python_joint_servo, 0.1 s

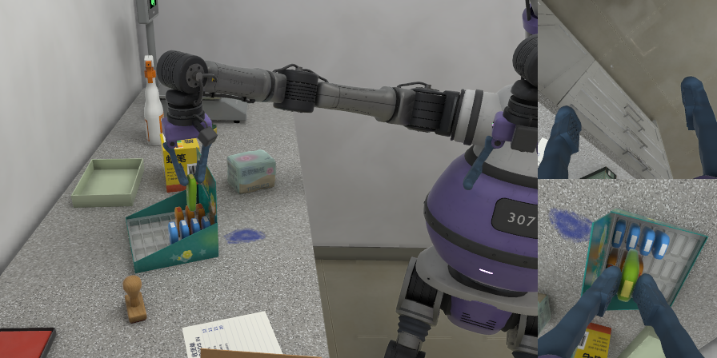R joints 108 58 -88 41 -97 109 -62, 513 -640 171, -1 2 -100, 69 -72 -2, 14. L joints 123 -4 -94 67 -57 97 -108, 437 -82 240, 0 0 -100, 0 100 0, 100. Torso joints 196. Camera 1213 -183 607, -82 -34 -47, -39 92 2
right.servo_j([1.876, 1.014, -1.528, 0.713, -1.686, 1.907, -1.079])
right.gripper.move(0.014)
left.servo_j([2.149, -0.078, -1.645, 1.170, -0.992, 1.687, -1.881])
left.gripper.move(0.100)
torso.move(0.196)

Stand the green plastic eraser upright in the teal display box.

right.servo_j([1.897, 1.088, -1.533, 0.724, -1.706, 1.929, -1.145])
right.gripper.move(0.010)
